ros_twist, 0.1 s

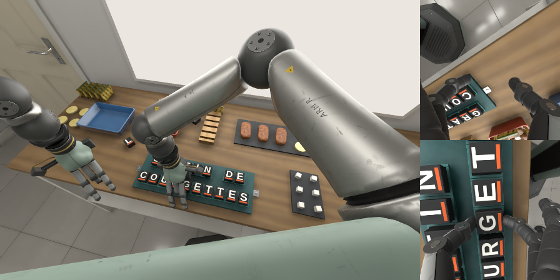R 368 52 38, -15 -18 -97, -94 33 9, 35, tips 0 -28 145, 23 77 145, 0 25 146, -23 78 145. L 419 338 128, 0 0 -100, 84 54 0, 57, tips 0 38 144, 23 -103 129, 0 -37 146, -23 -103 129. Base. Camera 127 -6 640, 58 -8 -81, -13 -99 0

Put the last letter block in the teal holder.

right_twist: {linear: {x: -0.001, y: 0.002, z: -0.011}, angular: {x: 0.00, y: 0.00, z: 0.00}}
right_gripper: {position: 0.034}
right_thumb: {thumb_x: 0.000, thumb_y: -0.031, thumb_z: 0.010}
right_index: {index_x: 0.000, index_y: 0.000, index_z: 0.000}
right_middle: {middle_x: 0.000, middle_y: 0.041, middle_z: 0.011}
right_ring: {ring_x: 0.000, ring_y: 0.000, ring_z: 0.000}
left_twist: {linear: {x: 0.000, y: 0.000, z: 0.000}, angular: {x: 0.00, y: 0.00, z: 0.00}}
left_gripper: {position: 0.058}
left_thumb: {thumb_x: 0.000, thumb_y: 0.000, thumb_z: 0.000}
left_index: {index_x: 0.000, index_y: 0.000, index_z: 0.000}
left_middle: {middle_x: 0.000, middle_y: 0.000, middle_z: 0.000}
left_ring: {ring_x: 0.000, ring_y: 0.000, ring_z: 0.000}
cmd_vel: {linear: {x: 0.000, y: 0.000}, angular: {z: 0.00}}
